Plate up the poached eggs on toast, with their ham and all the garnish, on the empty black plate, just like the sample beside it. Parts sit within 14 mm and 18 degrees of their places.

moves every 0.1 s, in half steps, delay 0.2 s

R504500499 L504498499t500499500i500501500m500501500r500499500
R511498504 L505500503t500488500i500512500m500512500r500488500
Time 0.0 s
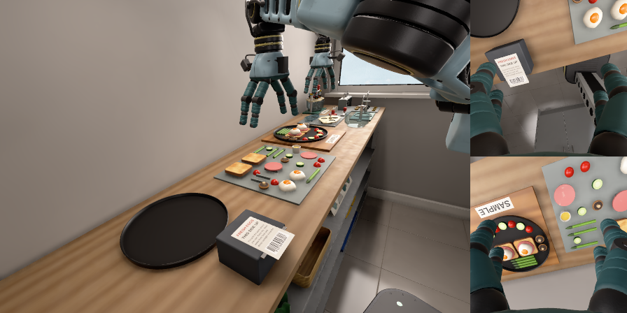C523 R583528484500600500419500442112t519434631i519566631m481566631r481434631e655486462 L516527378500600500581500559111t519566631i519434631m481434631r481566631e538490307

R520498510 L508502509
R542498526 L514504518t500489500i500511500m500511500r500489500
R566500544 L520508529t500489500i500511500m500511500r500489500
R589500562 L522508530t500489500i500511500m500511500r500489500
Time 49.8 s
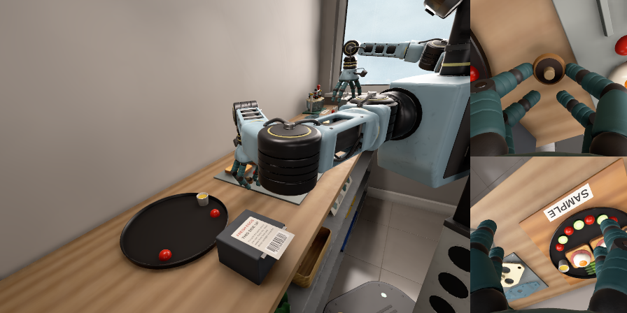C523 R631548524500600500406500465112t519434631i519566631m481566631r481434631e687506474 L500585400500600500588499548032t519525630i519476631m481482629r481518629e516532325

L450498463500452500500e511504484
L452500461500452500500e511504486
L452500461500452502500e508504490
L452498461500452502500e509502492
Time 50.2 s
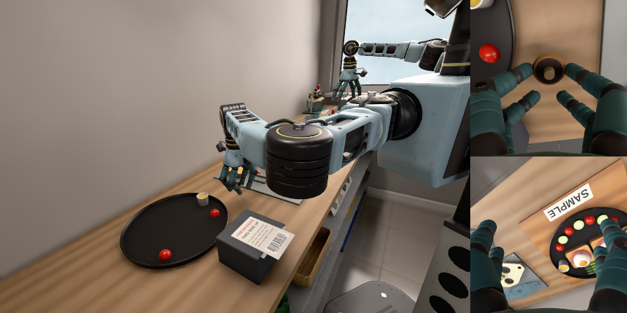C523 R631548524500600500406500465112t519434631i519566631m481566631r481434631e687506474 L491585394501600500570500571032t519525630i519476631m481482629r481518629e518532322

L452498462500452502500
L452498462500452500500
L452498462498452500500
L450498461498452500500
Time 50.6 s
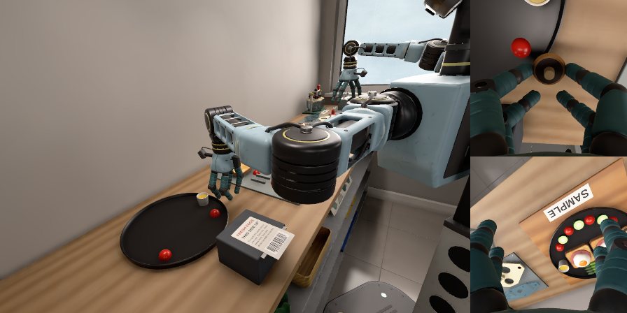C523 R631548524500600500406500465112t519434631i519566631m481566631r481434631e687506474 L483585388500600500547500588032t519525630i519476631m481482629r481518629e520533321

L450498463498452502500
L452498462500452502500e498502500
L452498462500452502500e498504500
L452498462500450502500e497504505
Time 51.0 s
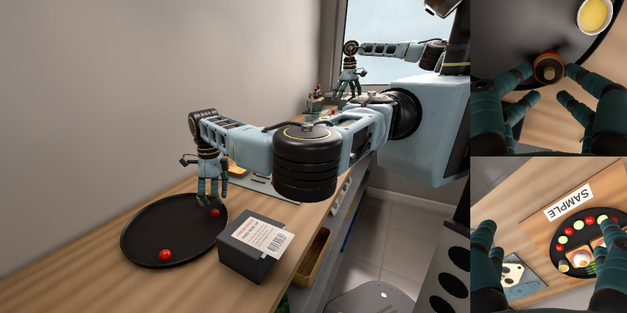C523 R631548524500600500406500465112t519434631i519566631m481566631r481434631e687506474 L474585382501600500521500598032t519525630i519476631m481482629r481518629e520532321

L452498462498452502500e493502505
L452498462498452502500
L452498462498452500500
L452498462500452500500
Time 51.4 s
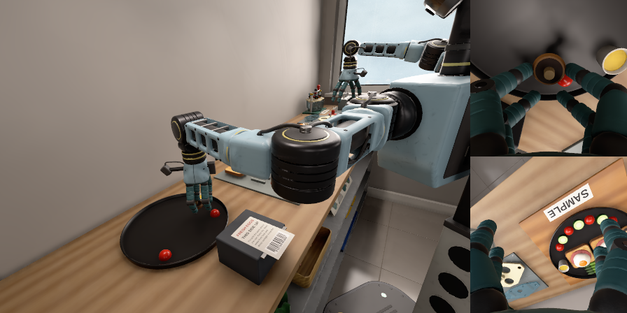C523 R631548524500600500406500465112t519434631i519566631m481566631r481434631e687506474 L465585376500600500492500600032t519525630i519476631m481482629r481518629e519533321

L452498461500452502500
L452498462500452502500
L452498462498452502500
L452498462498452502500
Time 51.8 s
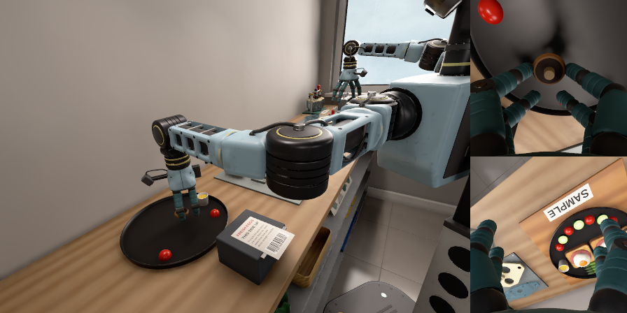C523 R631548524500600500406500465112t519434631i519566631m481566631r481434631e687506474 L455585369501600500460500592032t519525630i519476631m481482629r481518629e517532323

L452498462498452502500
L452498462500452502500e480506522
L452498462500452502500
L452502462500452502500
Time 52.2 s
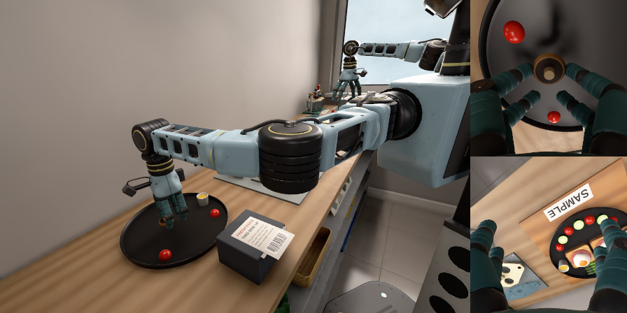C523 R631548524500600500406500465112t519434631i519566631m481566631r481434631e687506474 L447585363500600500439501579032t519525630i519476631m481482629r481518629e515532327

L452508462498452500500
L454520462498454500500
L459538469498460502500
L469554476498468502500
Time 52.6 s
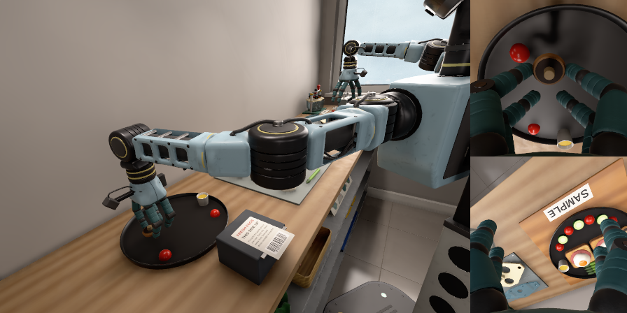C523 R631548524500600500406500465112t519434631i519566631m481566631r481434631e687506474 L438587357501600500419501559032t519525630i519476631m481482629r481518629e511532332

L482554483500480502500
L492544491
L499526496
hold
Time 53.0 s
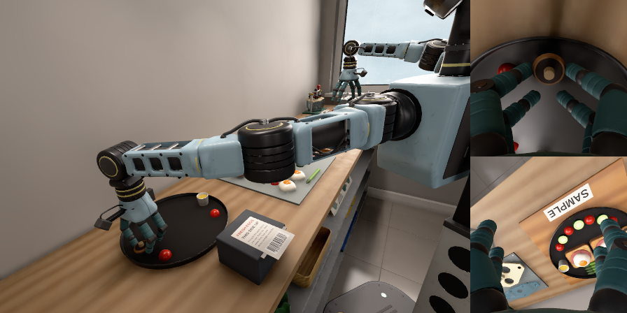C523 R631548524500600500406500465112t519434631i519566631m481566631r481434631e687506474 L434596354501600500411501546032t519525630i519476631m481482629r481518629e508533337

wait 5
L504496497
hold
hold
hold
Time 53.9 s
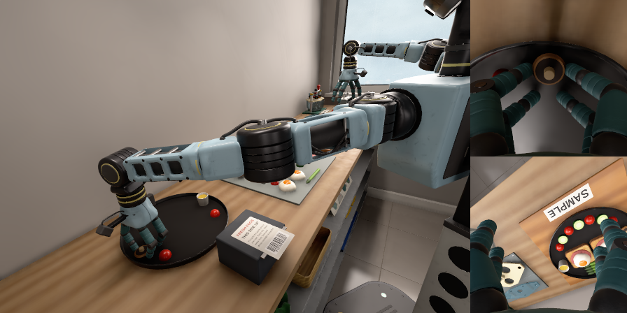C523 R631548524500600500406500465112t519434631i519566631m481566631r481434631e687506474 L434598354500600500411500546032t519525630i519476631m481482629r481518629e508533337

Lt500497500i500505499
Lt500499500i500502500
Lt500501500i500499500m500499500r500501500
Lt500503500i500497500m500496500r500504500
Lt500505500i500495500m500494500r500506500
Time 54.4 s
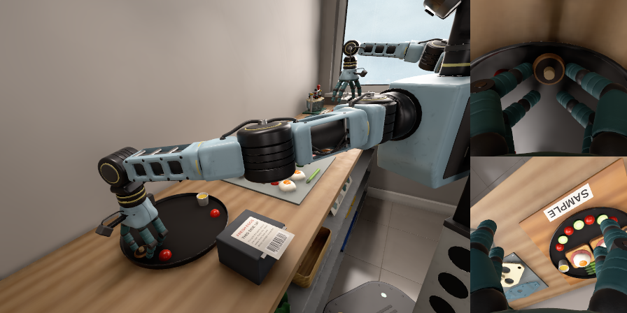C523 R631548524500600500406500465112t519434631i519566631m481566631r481434631e687506474 L434597354500600500411500546033t519525631i519476631m481482629r481518629e508533337

hold
Lt500501500m500493501r500507501
Lt500501500m500494501r500506501
L502496500m500495501r500506501
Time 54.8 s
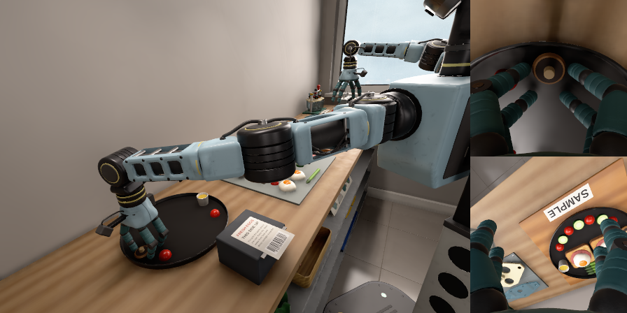C523 R631548524500600500406500465112t519434631i519566631m481566631r481434631e687506474 L434597354500600500411500546042t519530631i519471631m481477629r481523630e508533337

L504486499i500499500m500496501
L507470503
L514450511
L527436525502498500500
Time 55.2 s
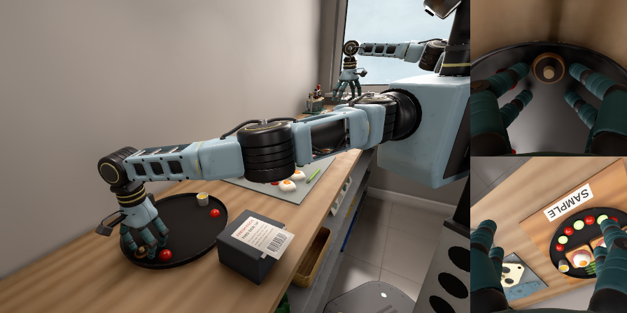C523 R631548524500600500406500465112t519434631i519566631m481566631r481434631e687506474 L434596354500600500411500546043t519530631i519471631m481471631r481529631e509533336

Re496500503 L550444549504498499500e520500468
L573462573506496497500e523504463
L589482591507496497500e524506465
L596492597509496494500e521504471
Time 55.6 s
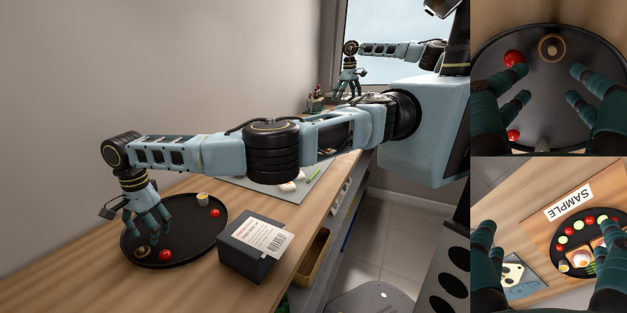C523 R631548524500600500406500465112t519434631i519566631m481566631r481434631e687506474 L439587359500600501411500545044t519530631i519470631m481470631r481529631e512532331

L599496601509496494500e516504479
L599498603509496494500e511504486
L599500603509496494500e507504493
L601500603511496494500e500504500
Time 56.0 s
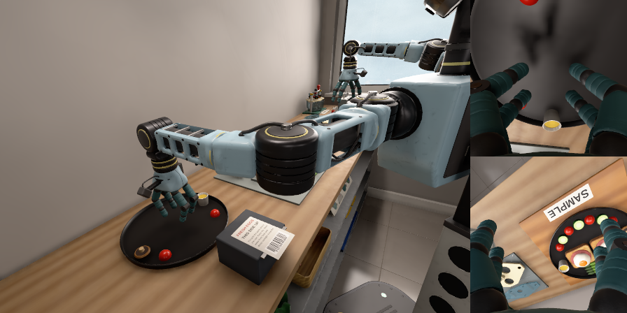C523 R631548524500600500406500465112t519434631i519566631m481566631r481434631e687506474 L455586376502600505410500543044t519530631i519470631m481470631r481529631e515533326

L601500603511496494500e495500505
L601498603511496494500e492504512
L601498603509496494500
L599498603509496494500
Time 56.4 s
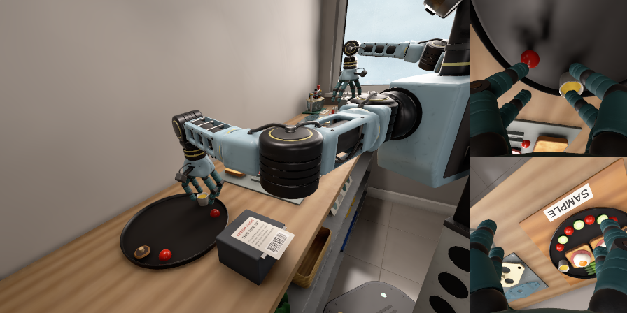C523 R631548524500600500406500465112t519434631i519566631m481566631r481434631e687506474 L471586393504599510409499541044t519530631i519470631m481470631r481529631e515533326

L599500603509496494500
L601500603511496494500
L601500603511496496500
L601500603511494496500
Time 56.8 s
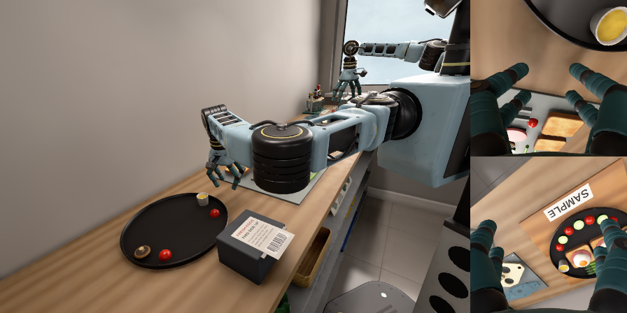C523 R631548524500600500406500465112t519434631i519566631m481566631r481434631e687506474 L488586410506599514408500538044t519530631i519470631m481470631r481529631e511533331

L601500603509496496500
L601500603509496494500
L601498603509496494500
L601498603511496494500
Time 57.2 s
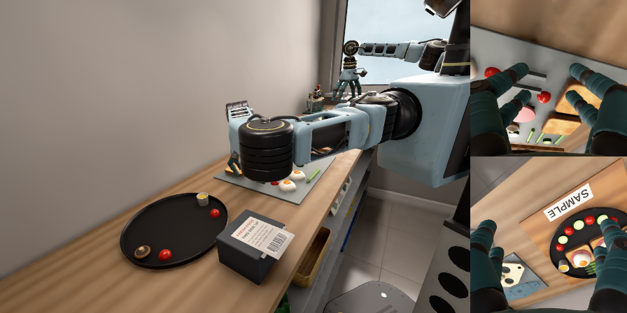C523 R631548524500600500406500465112t519434631i519566631m481566631r481434631e687506474 L504586428507598520407499536044t519530631i519470631m481470631r481529631e506532342

L601500601511496496500
Re498502500 L601500601511496496500e480498608
L599500599509496496500e485494613
L596500595509496496500
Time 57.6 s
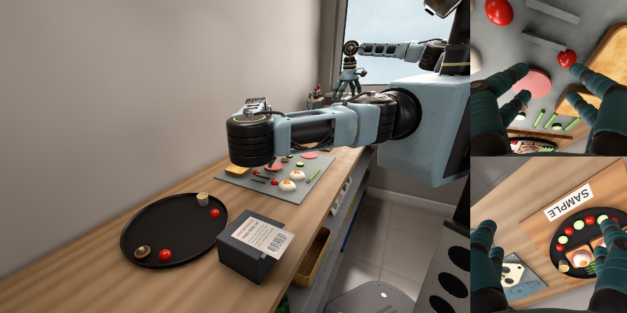C523 R631548524500600500406500465112t519434631i519566631m481566631r481434631e687506474 L521586445509597525406500533044t519530631i519470631m481470631r481529631e501533358

L591502590509496496500
L581504582
L565504563508498498500
L545504544506498499500
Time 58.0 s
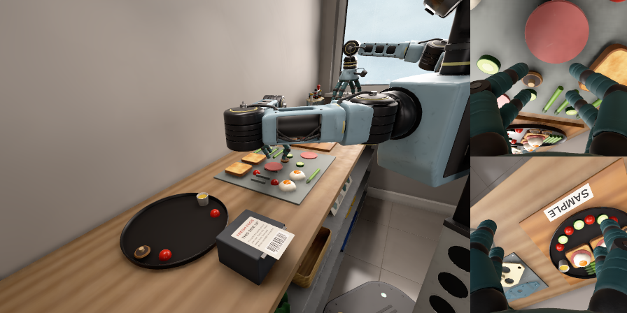C523 R631548524500600500406500465112t519434631i519566631m481566631r481434631e687506474 L537586461510595529405500531044t519530631i519470631m481470631r481529631e501532377

L527502523
hold
hold
hold
